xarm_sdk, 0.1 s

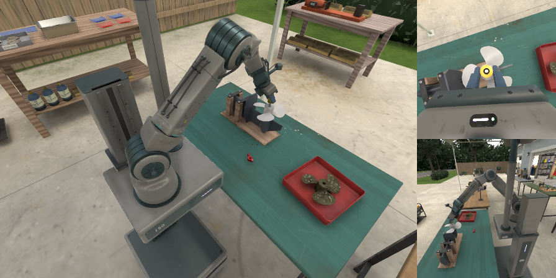R 26 655 999, 14 51 -85, 97 -25 1, 28. Base. Camera 495 -120 1590, -55 45 -71, 64 77 -1
arm.set_servo_cartesian([26.0, 655.3, 999.2, 179.6, -32.1, 75.5])
arm.set_gripper_position(218)
base.move(0.0, 0.0, 0.0)

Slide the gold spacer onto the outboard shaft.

arm.set_servo_cartesian([26.0, 655.8, 978.6, 179.6, -32.3, 75.5])
arm.set_gripper_position(143)
